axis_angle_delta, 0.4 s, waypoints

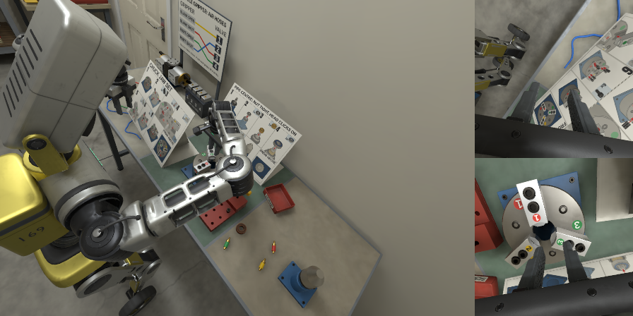R 500 -64 156, 1 0 -100, 5 100 0, 27. L 309 270 212, 0 0 -100, 94 35 0, 43. Base. Camera 54 -445 820, 57 33 -75, 69 -69 21

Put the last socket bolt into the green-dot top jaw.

right position: -6.7 -14.0 -4.1; rotation: -0.21 0.98 -0.03 0.3
left position: 0.0 0.0 0.0; rotation: 0.99 -0.17 -0.01 0.1
base: 0.0 0.0 0.0
